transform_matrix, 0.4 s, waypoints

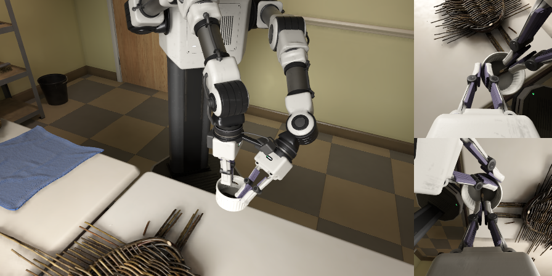R 667 -152 143, 1 7 -100, 74 -67 -4, 4. L 715 -127 117, 17 -72 -67, -97 -23 0, 7. Camera 1154 -412 628, -77 31 -56, 35 94 4
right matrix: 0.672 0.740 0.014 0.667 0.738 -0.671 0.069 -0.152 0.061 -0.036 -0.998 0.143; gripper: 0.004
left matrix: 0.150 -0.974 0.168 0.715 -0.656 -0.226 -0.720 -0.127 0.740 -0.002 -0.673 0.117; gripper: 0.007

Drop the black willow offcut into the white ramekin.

right matrix: 0.668 0.744 0.018 0.668 0.741 -0.667 0.079 -0.145 0.070 -0.039 -0.997 0.125; gripper: 0.019
left matrix: 0.152 -0.974 0.166 0.715 -0.656 -0.226 -0.720 -0.127 0.739 0.001 -0.674 0.118; gripper: 0.000
